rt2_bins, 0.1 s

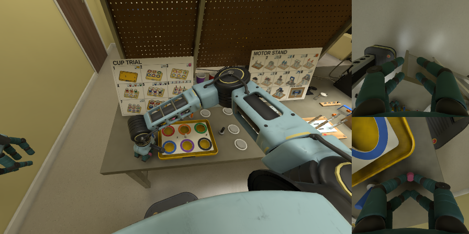R 374 41 17, 7 8 -99, -77 64 0, 10, tips 19 -13 130, 19 13 131, -19 6 128, -19 -6 128. L 409 421 161, 0 0 -100, 98 17 0, 24, tips 19 20 131, 19 -20 131, -19 -20 131, -19 20 131. Base. Head -18 52. Camera 125 -21 565, 58 -19 -79, -31 -95 0

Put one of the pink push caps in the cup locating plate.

0 128 127 133 128 128 128 255 128 127 128 128 129 129 128 129 129 128 126 129 128 128 128 128 128 128 201 128 128 128 128 128 128 128 128 128 128 128 128 128 128 128 128 128
